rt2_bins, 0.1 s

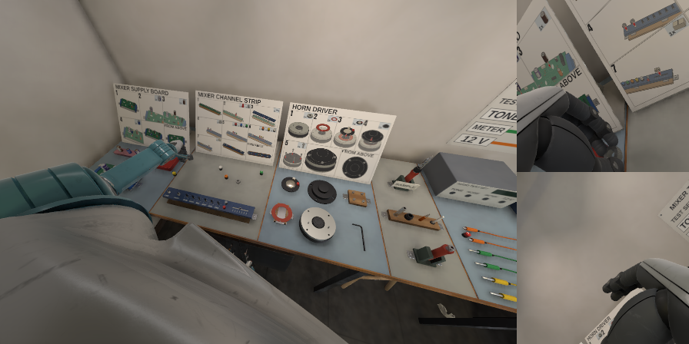R 438 -300 449, 0 100 10, 100 0 2, 96, tips 15 -12 123, 21 106 124, 4 106 125. L 364 663 63, 13 17 -98, -66 -72 -21, 12, tips 15 -32 125, 24 -59 126, 6 -59 126. Base. Head 35 50. Camera 96 44 641, 53 37 -77, 57 -82 0

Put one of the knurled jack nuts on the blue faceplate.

0 128 128 128 128 128 128 0 128 128 128 128 128 128 128 128 128 110 123 135 134 117 148 255 128 128 128 128 128 128 128 128 128 128 128 128 128 128
